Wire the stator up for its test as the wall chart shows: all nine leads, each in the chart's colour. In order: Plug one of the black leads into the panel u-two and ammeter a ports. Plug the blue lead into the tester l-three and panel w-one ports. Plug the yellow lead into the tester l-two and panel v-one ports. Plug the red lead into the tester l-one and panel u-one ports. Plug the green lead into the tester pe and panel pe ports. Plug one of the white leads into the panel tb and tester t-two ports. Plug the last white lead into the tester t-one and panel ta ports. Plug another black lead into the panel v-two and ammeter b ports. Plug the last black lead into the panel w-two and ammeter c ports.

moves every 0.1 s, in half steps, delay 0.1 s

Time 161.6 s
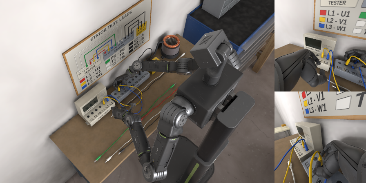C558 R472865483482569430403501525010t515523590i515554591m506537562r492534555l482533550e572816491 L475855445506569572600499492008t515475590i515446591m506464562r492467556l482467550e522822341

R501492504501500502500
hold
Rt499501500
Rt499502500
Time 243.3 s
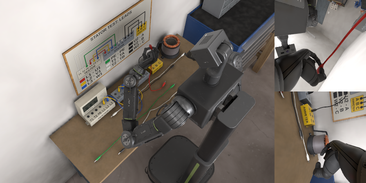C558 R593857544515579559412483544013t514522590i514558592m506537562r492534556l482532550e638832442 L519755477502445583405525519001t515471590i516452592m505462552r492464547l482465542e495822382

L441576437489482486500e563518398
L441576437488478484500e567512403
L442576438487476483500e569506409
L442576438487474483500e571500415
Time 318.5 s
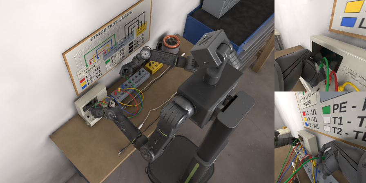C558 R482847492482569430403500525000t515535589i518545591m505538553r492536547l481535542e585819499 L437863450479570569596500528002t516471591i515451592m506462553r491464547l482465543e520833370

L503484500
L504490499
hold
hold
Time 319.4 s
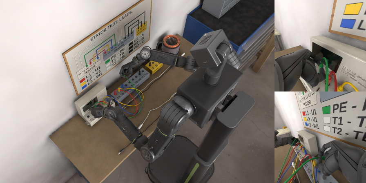C558 R482847492482569430403500525000t515535589i518545591m505538553r492536547l481535542e585819499 L438862450479569569596500528002t516471591i515451592m506462553r491464547l482465543e521833370

L504514499
L504516499
hold
L501514502
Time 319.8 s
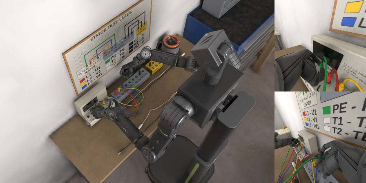C558 R483846492482569430403500525000t515535589i518545591m505538553r492536547l481535542e585819499 L439863449479569569596501528001t518471590i515451592m506462553r491464547l482465543e522834370

Lt499478482i505522484
hold
hold
hold
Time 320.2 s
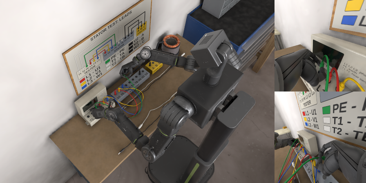C558 R482847492482569430403500525000t515535589i518545591m505538553r492536547l481535542e585819499 L438864449479569569596501528001t517470590i515451592m506462553r491464547l482465543e522834370

L503500500
L503494500
L503488500t500478483i505523482
L503482500
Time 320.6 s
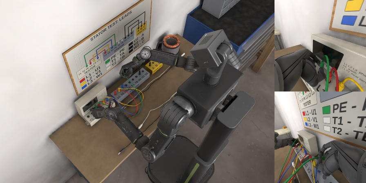C558 R482847492482569430403500525000t515535589i518545591m505538553r492536547l481535542e585819499 L439864449479570569596500529000t515469589i515451593m506462553r491464547l482465543e522834370

L503476500t502480486i506524480e488494491
L503474500t505483490i505520484r500500499l500500499e487494493
L502466499i504518487
L502468499t505482489
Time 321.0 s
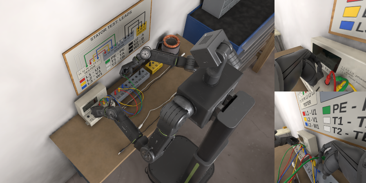C558 R482847492482569430403500525000t515535589i518545591m505538553r492536547l481535542e585819499 L439860450479569569596500529000t513464587i517460589m506462553r491464547l482465543e520833369

L502478499t506480487i504518485
Lt506487494i502510492l500500501
Lt504503504i498493505m500501502r500501502l501500502
Lt504505505i498491506m500501505r500501505l501501504
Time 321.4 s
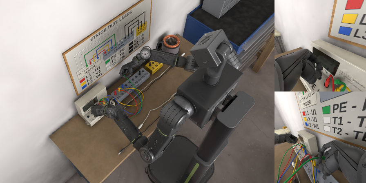C558 R482847492482569430403500525000t515535589i518545591m505538553r492536547l481535542e585819499 L439857449479570569596500529000t510459586i518467586m506462553r491464547l482465542e520833368

Lt504505504i500493504m500501506r500502506l501502505
Lt504504503i500494503m500501506r500501505l500501505
Lt504504502r500501504
Li500496501m500500503l500500502
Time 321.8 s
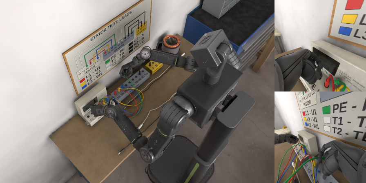C558 R482847492482569430403500525000t515535589i518545591m505538553r492536547l481535542e585819499 L439857449479569569596500529000t510462589i517460590m506464560r492466553l482467548e520833368

Li501497501
Lt503503501
Lt503502501m500500499r500500499l500500499
Li501498501
L503494498i501499500m500500498
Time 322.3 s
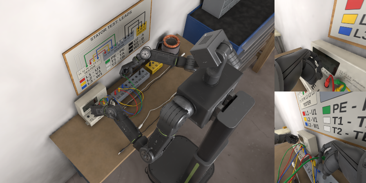C558 R482847492482569430403500525000t515535589i518545591m505538553r492536547l481535542e585819499 L439857449479569569596500529000t510464589i518458591m506464562r492466555l482467549e520833368

L508474491t501504500i500497500m500500499
L519458485500498500500t501511502i499491501m500500501r500500501l500500501
L534456482500494500500t501514502i499487501m500500502
L548470483500490500500t501511501i499489501
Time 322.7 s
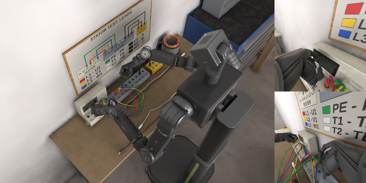C558 R482847492482569430403500525000t515535589i518544590m505538553r492536547l481535542e585819499 L440853448479569569596500529000t512468590i518454591m506464560r492467554l482467549e520832367

L560486486500484500500t501505500i499494500r500500501
L565502490500480500500i499498500e568516513
L569510492500480500500i499500500e571514513
L565514493500480500500t501499500i499500500e559508508
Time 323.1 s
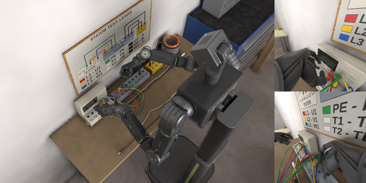C558 R482847492482569430403500525000t515535589i518544590m505538553r492536547l481535542e585819499 L449850445473570567593500537012t513478591i517443592m506464562r492467555l482467550e530835366

L552518498500484500500i499501500e536502500
L534524504500488500500i498501499e510498497
L516530511e490498497
L501530512e483500501
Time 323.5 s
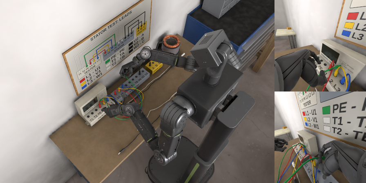C558 R482847492482569430403500525000t515535589i518544590m505538553r492536547l481535542e585819499 L458852444467570564589500546011t514477591i516444592m506464562r492467555l482467550e537835367

L496526511e484500505
L496520508e491502507
Le495502506
L502502503
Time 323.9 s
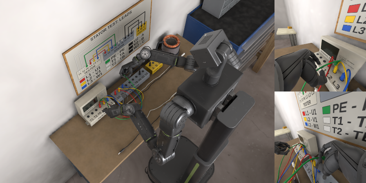C558 R482847492482569430403500525000t515535589i518544590m505538553r492536547l481535542e585819499 L458858447466570563588500548011t514477591i515444591m506464562r492467555l482467550e535835367

hold
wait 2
Lt500497500i500503500
Lt500496500i500505501
Lt500496500
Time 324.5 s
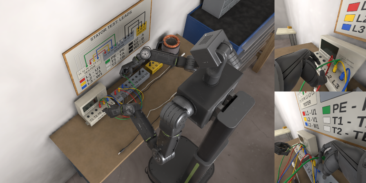C558 R482847492482569430403500525000t515535589i518544590m505538553r492536547l481535542e585819499 L458859447466570563588500548010t514477591i515445591m506464562r492467555l482467550e535836367

Lt500497500i500505500
Li501506500
Lt500498500i501506500
Lt500498500i501505500
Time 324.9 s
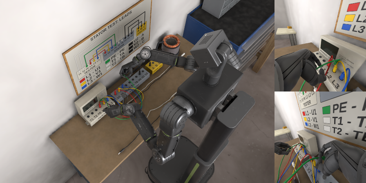C558 R482847492482569430403500525000t515535589i518544590m505538553r492536547l481535542e585819499 L458859447466570563588500547002t514472591i515451592m506464562r492467555l482467550e535836367

Lt500497500i500505499
Lt500496500i500505499
Lt500496499i501505498
Lt500495499
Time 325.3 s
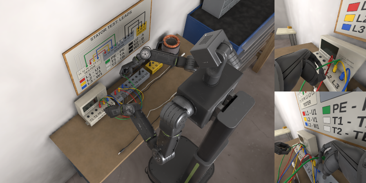C558 R482847492482569430403500525000t515535589i518544590m505538553r492536547l481535542e585819499 L458859447466570563588500547000t514470591i516457592m506464562r492467555l482467550e535836367

Lt500499499i500502499
Lt502489493i502510492m500500499r500499499l501500499
Lt503480487i504518485m500500497r500500497l501500498
Lt504476482i505521480
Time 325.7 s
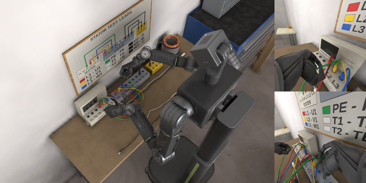C558 R482847492482569430403500525000t515535589i518544590m505538553r492536547l481535542e585819499 L458859447466570563588500548000t515469590i516458591m506464561r492466555l482467549e535836367

Li505521482m500500497l500500498
Lt504478485m500500497r500500498l500500498
Li505520484r500500498
Lm500500497r500500498l501499498
Lr500500498
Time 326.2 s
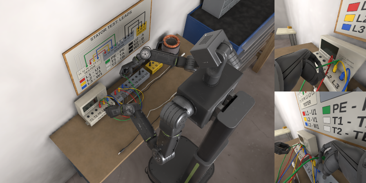C558 R482847492482569430403500525000t515535589i518544590m505538553r492536547l481535542e585819499 L458859447466570563588500548000t516467589i516458590m506463557r492467552l482467546e535836367

Lm500500497r500500498l500500498
Lr500500498l500500498
Lm500499498r500499498
Ll500499499
L502494499
L500478500r500499499
L497458500
L497446500498498501500
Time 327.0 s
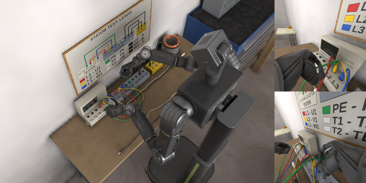C558 R482847492482569430403500525000t515535589i518544590m505538553r492536547l481535542e585819499 L458858447466570563588500548000t516467589i516458590m506462553r492466548l482466543e535836367

L497444500r499499499e482498506
L497444500e479498506
L498442497501500502500e478498504
L498438494r500499500e489502511
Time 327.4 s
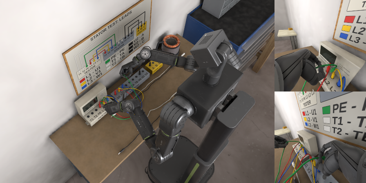C558 R482847492482569430403500525000t515535589i518544590m505538553r492536547l481535542e585819499 L457848447465570562588500548000t516467589i516458590m506462553r491465547l482465543e532835368

L498432491e496504521
L500430490e501504527
L500430487
L502430486
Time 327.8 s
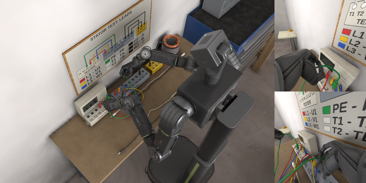C558 R482847492482569430403500525000t515535589i518544590m505538553r492536547l481535542e585819499 L456836446465570563588500548000t516467589i516458590m506462553r492464547l482465543e531836371

L500436487e503506540
L501456492e515506542
L502480496
hold
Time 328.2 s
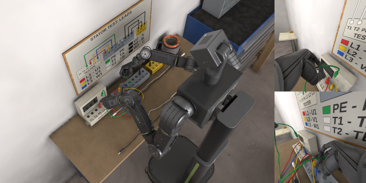C558 R482847492482569430403500525000t515535589i518544590m505538553r492536547l481535542e585819499 L456826444465569563588500548000t516467589i516458590m506462553r492464547l482465543e531837377

hold
hold
hold
hold
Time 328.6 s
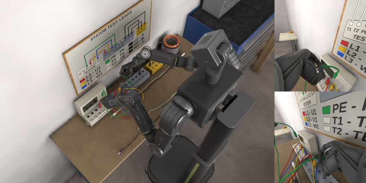C558 R482847492482569430403500525000t515535589i518544590m505538553r492536547l481535542e585819499 L456825444465569563588501548000t516467589i516458590m506462553r492464547l482465543e532837378

hold
hold
hold
hold
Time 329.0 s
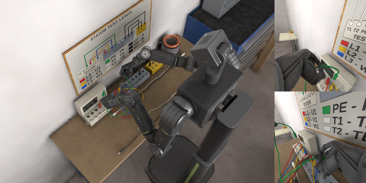C558 R482847492482569430403500525000t515535589i518544590m505538553r492536547l481535542e585819499 L456825444465569563588501548000t516467589i516458590m506462553r492464547l482465543e532837378

hold
hold
hold
hold
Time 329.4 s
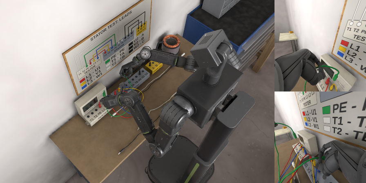C558 R482847492482569430403500525000t515535589i518544590m505538553r492536547l481535542e585819499 L456825444465569563588501548000t516467589i516458590m506462553r492464547l482465543e532837378

hold
hold
hold
hold
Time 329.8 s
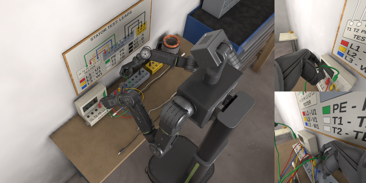C558 R482847492482569430403500525000t515535589i518544590m505538553r492536547l481535542e585819499 L456825444465569563588501548000t516467589i516458590m506462553r492464547l482465543e532837378

hold
R509464498502500503500 L496502465499492498500e514502499
R515432496506500505500e521492527 L489506433496484498500e529502495
R521408494508500507500e526488533 L485510408495478496500e537502492
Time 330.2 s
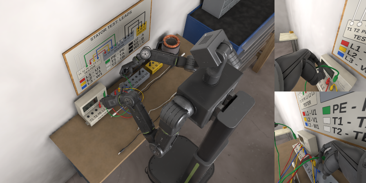C558 R482845492481569430403499525000t515535589i518544590m505538553r492536547l481535542e585819499 L455825442464570562587500549000t516467589i516458590m506462553r492464547l482465543e533837377

R524406492508500507500t502511493i500489493 L485512405494478495500e534500492
R527408489509500508500t502514492i500487492 L484512404494476495500e528500494
R532418483511500511500t503516490i502485489 L481512406492476496500e522500493
R543454467517500515500t503517489i503483488 L478516406493476498500
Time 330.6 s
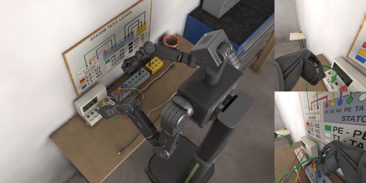C558 R486829491478572435404494526000t514535589i517544590m505538553r492536547l481535542e590817505 L452827426459573555580500560000t516467589i516458590m506462553r492464547l482465543e539837375

R553494451521500517500t504519487i504482486 L479520407495476496500t503479484i505519482
R560528441522500516500t504519485i504482485 L477528409494474495500i505519481
R561542438522502516500t504520485 L476532410495474494500
R559552439522502516500 L474536414495472494500t504478483
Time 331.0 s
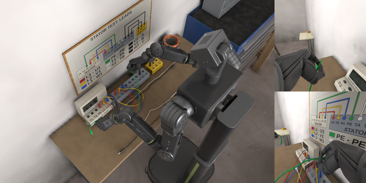C558 R494825485470578444405481525000t514537589i516543590m505538553r492536547l481535542e600821504 L448831409453575546570500571000t515464589i517461591m506462553r492464547l482465543e542836372

R557554443524502514500 L472540415495472494500e495498486
R559552455526504510500t503516489i503484489m500500499 L472542418494472495500e492498486
R559550465529506505500t503514491i503486491 L473544420494474495500
R555546480530508502500t503516489i503484489 L476548430495478494500i506520480
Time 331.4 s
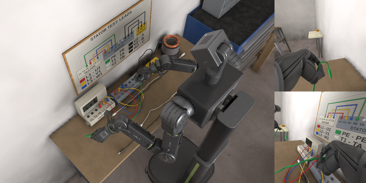C558 R504835475462582457408469523000t514537589i516543590m505538553r492536547l481535542e614828496 L442838393450579536558500582000t515464590i517460591m506462553r492464547l482465543e542836370

R551544494530510500500t504519486i504482486 L480556442496480495500
R546540505530512497500t504518487 L487562460498484497500
R544538511531514494500t503514491i503486491r500501499l500501500 L492566473498488497500
R542536515529514492500t503513492i503488492 L495566484498492497500e506502505
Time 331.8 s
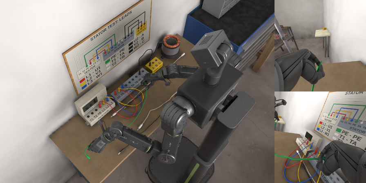C558 R512842473460588474409465522000t514536589i516543591m505538552r492536547l481535542e624831489 L438847383448581528548500588000t515464590i516460591m506462553r492464547l482465543e541836369

R542536515528514491500t503515490i503486490 L501566492499492498500e507500502
R543538517527516489500t504518488i504484487 L510562503e511498494
R543540517526518488500t504519486i504482485r500500501 L521558514500496500500e513496487
R545542519523518484500t505521484i505481483m500500501l501499501 L530550525e515496481
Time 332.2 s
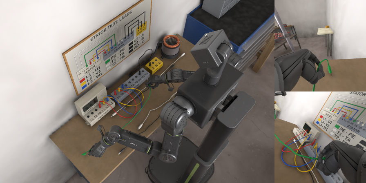C558 R521850477463593496409465524000t514536589i516543591m505538552r492537546l481536542e631832482 L437860380448582524542500591000t515464590i516460591m506462553r492464547l482465543e543836370

R543540520518520481500 L537542532e515496481
R543540520513520477500 L538538536e513496480
R542540521509522475500 L538538536e512496483
R539540518505522474500 L538538536e515498496
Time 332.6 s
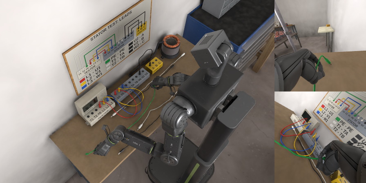C558 R529858481474596511409472531000t514537589i516543591m505538553r492537547l482535543e636833475 L443869385448582524542500591000t515464590i516460591m506462553r492464547l482465543e546835366

R536538517502522473500i505480483 L538538536e519500508
R535536519500520474500 L534538534e512500503
R535536519500520474500 L530536530e504498495
R535536519499522473500 L524534522e498498491
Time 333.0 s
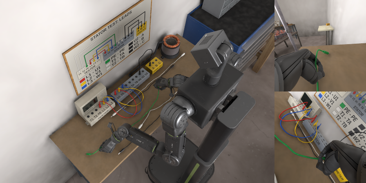C558 R536865485492599515411486543000t514537589i516543591m505538553r492537547l482535543e636833471 L449876392448582524542500591000t515464590i516460591m506462553r492464547l482465543e548835366

R532534516500520474500 L518532517e493498491
R521522511501514482500 L512522509e492498493
R511510504
Rt504518487i504483487m500500499r500500499
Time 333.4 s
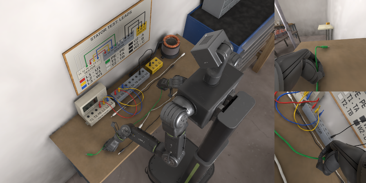C558 R542871488508599515415499553000t514536589i516543591m505538553r492537547l482535543e634834469 L453882395448582524542500591000t515464590i516460591m506462553r492464547l482465543e548835365

Rt503514491i503487491l500501499
Rt502510494i502490494
hold
hold
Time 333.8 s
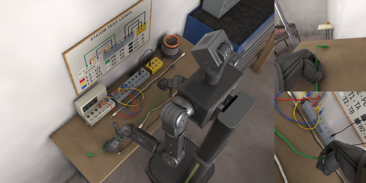C558 R543872488510598515416500554000t514536590i516543591m505538552r492537546l481536542e633834469 L453882396448582524542500591000t515464590i516460591m506462553r492464547l482465543e548835365

hold
Rm500500501
Rl500499501
hold
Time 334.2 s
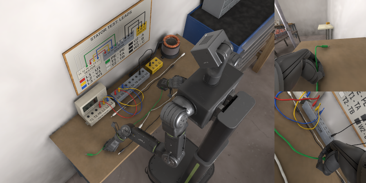C558 R543872488510598515416500554000t514536590i516543591m505538552r492537546l481536542e633834469 L453882396448582524542500591000t515464590i516460591m506462553r492464547l482465543e548835365

hold
hold
hold
Ll500499500
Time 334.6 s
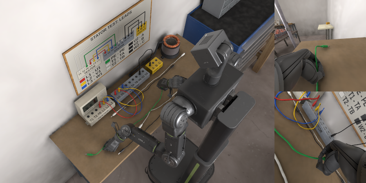C558 R543872488510598515416500554000t514536590i516543591m505538553r492537546l481535543e633834469 L453882396448582524542500591000t515464590i516460591m506462553r492464547l482465543e548835365

Lt503483489i504515486m500500501r500500501l500500501
Lt500501500i500496498m500502503r500501504l501501503
Lt498522504i497474503m499502506r500502506l501502505
Lt497529504i496469503m499501505r500502507l500501503
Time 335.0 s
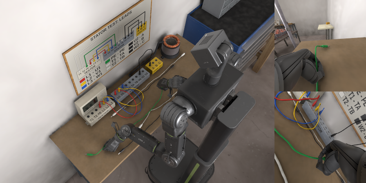C558 R543872488510598515416500554000t514536590i516543591m505538553r492537546l481535543e633834469 L453882396448582524542500591000t515463589i516459591m506464555r492465550l482466545e548835365

Lt498530504m500500504r500501504
Lt499519500i498484500m500499504r500501502l500500501
Lt500512499i499491500r500500501
Lt499509499i499492500
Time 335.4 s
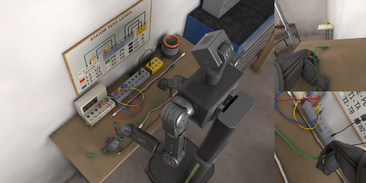C558 R543872488509598515416500554000t514536590i516543591m505538553r492537546l481535543e633834469 L453882396448582524542500591032t514492593i513431593m505464561r492466555l482467548e548835365

L503496498t499506499l500500501
L509486493i499494500l500500501
L514476492t499498500l500500501
L517468492t499495501i500502500
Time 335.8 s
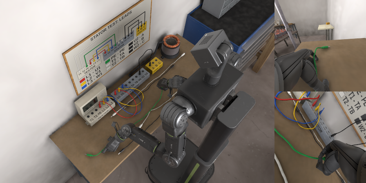C558 R543872488510598515416500554000t514536590i516543591m505538553r492537546l481535543e633834469 L454880395448582524542500591042t513499592i512424593m505463562r492466555l482467549e548834364

L514458495i501504501
L512448496i500504501
L508440497t500499500i500503500l500500501e503496488
L506436498e499498488
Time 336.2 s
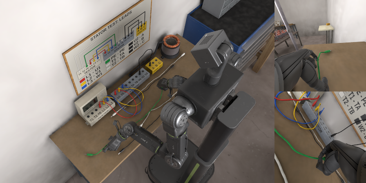C558 R543872488509598515416500554000t514536590i516543591m505538553r492537546l481535543e633834469 L456872394448582524542500591036t512494593i513427594m505463562r492466555l482467549e551834362

Rt503512493i503488492 L505450496
Rt502510494i502490493 L503474498
hold
hold
